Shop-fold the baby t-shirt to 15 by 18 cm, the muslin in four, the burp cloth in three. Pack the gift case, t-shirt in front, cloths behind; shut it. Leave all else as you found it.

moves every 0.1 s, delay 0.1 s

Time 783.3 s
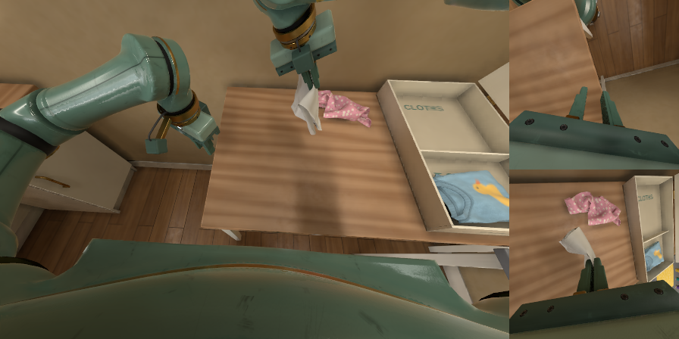C563 R536568340550586510586450491003e572511302 L468593311506600505417502556026e397560296 E503564

hold
hold
hold
hold
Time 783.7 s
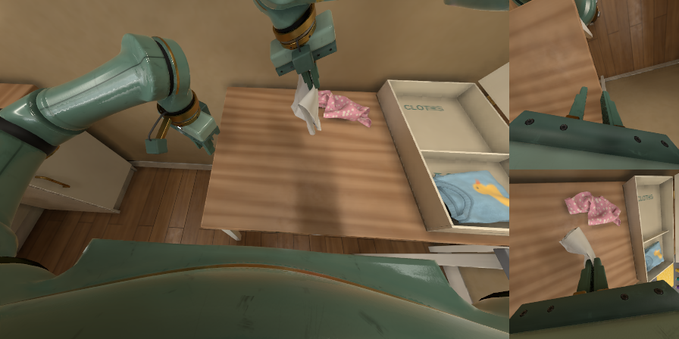C563 R536568340550586510586450491003e572511302 L468593311506600505417502556026e397560296 E503564

hold
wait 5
B500496500
B500485500
B500471500
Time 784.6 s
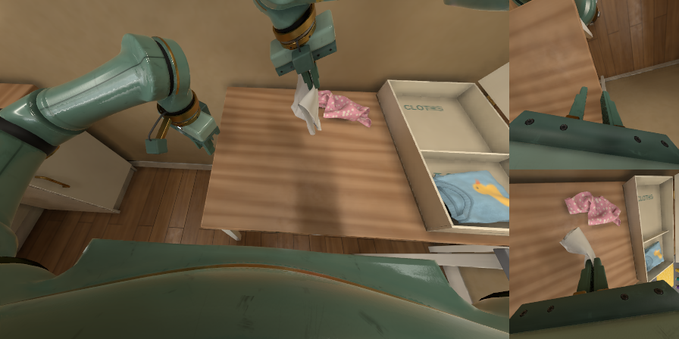C563 R536568340551586510586450491003e574511301 L469593311506600505417502556026e399560296 E503564

B499458499
B499449499
B500443500
B500445500
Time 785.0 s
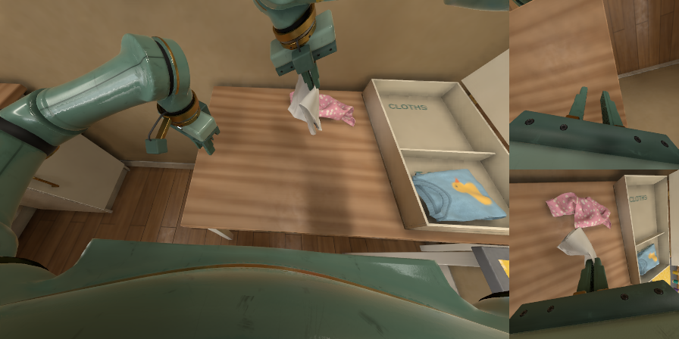C563 R536568340550586510586450491003e572511302 L469593311506600505417502556026e398560296 E503564

B499449499
B499457499
B500470499
B500484500
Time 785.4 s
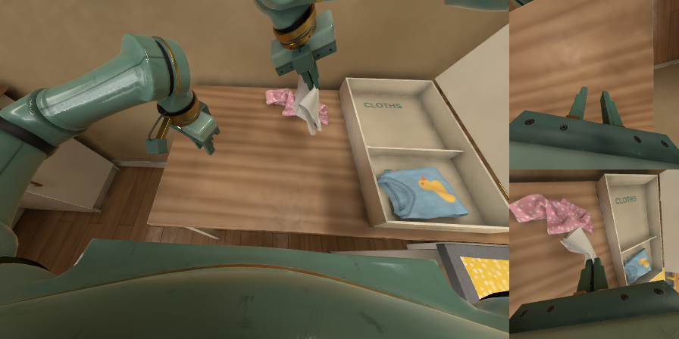C563 R535568340550586510587451491003e572511302 L468593311506600506417501556026e398560296 E503564

R497499500500500499500
hold
hold
R502500500
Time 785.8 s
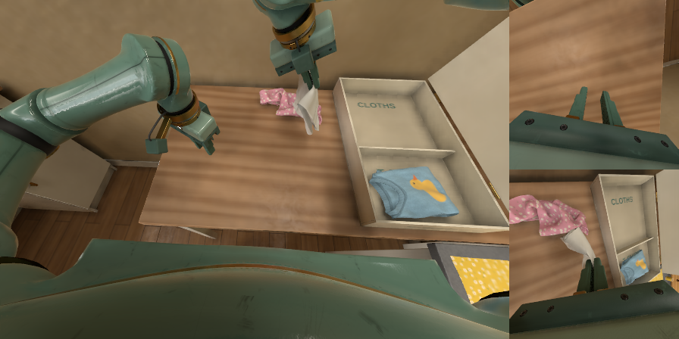C563 R536568340551586510586450491003e572511302 L469593311506600505417502556026e398560296 E503564

hold
hold
hold
hold
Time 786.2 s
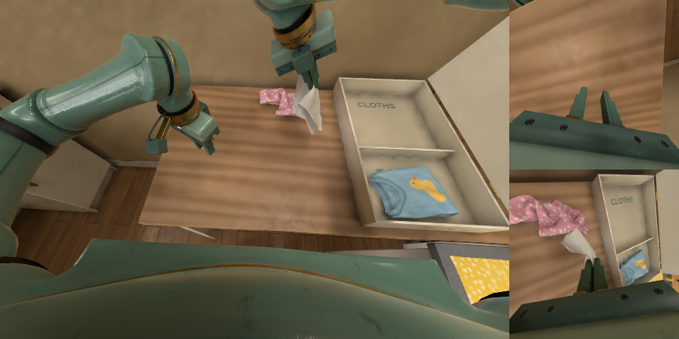C563 R536568340551586510586450491003e572511302 L468593311506600505417502556026e398560296 E503564

hold
hold
hold
hold
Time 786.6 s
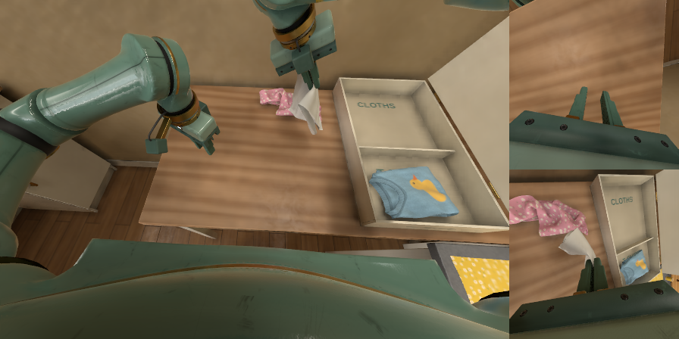C563 R536568340551586510586450491003e572511302 L468593311506600505417502556026e397560296 E503564

hold
hold
hold
hold
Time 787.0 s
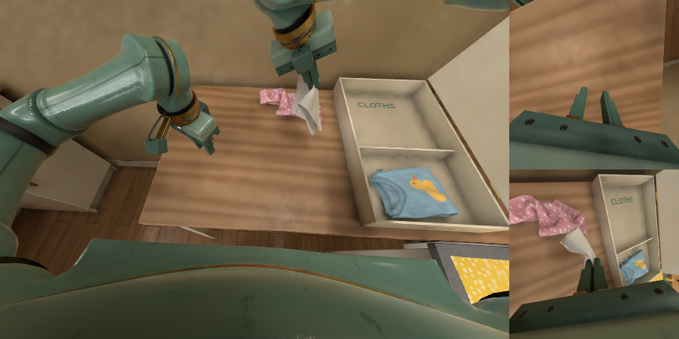C563 R536568340551586510586450491003e572511302 L468593311506600505417502556026e397560296 E503564

hold
hold
hold
hold
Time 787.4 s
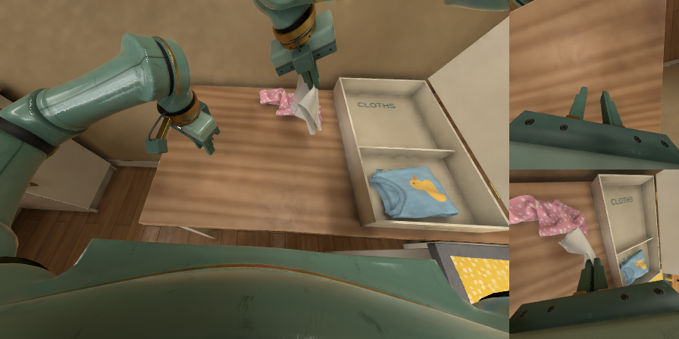C563 R536568340551586510586450491003e572511302 L468593311506600505417502556026e397560296 E503564

hold
hold
hold
hold
